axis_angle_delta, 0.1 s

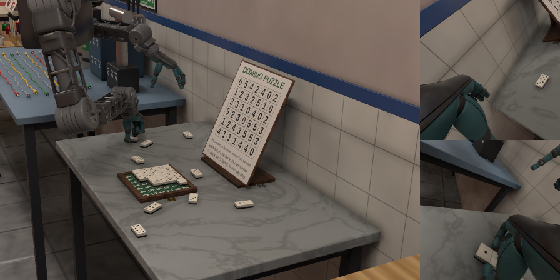R 194 120 1, 0 -1 -100, 22 98 -1, 19, tips 17 23 106, 17 71 107, 7 43 74, -10 40 66. L 295 352 155, 0 0 -100, -100 0 0, 96, tips 15 12 123, 21 -106 124, 4 -106 125, -13 -107 122. Camera 586 -1941 755, -5 94 -34, 100 6 2

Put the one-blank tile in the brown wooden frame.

right position: 0.0 0.0 0.0; gripper: 0.7; thumb: 0.0 1.2 0.0; index: 0.1 -1.1 0.1; middle: 0.0 0.0 0.0; ring: 0.0 0.0 0.0
left position: 0.0 0.0 0.0
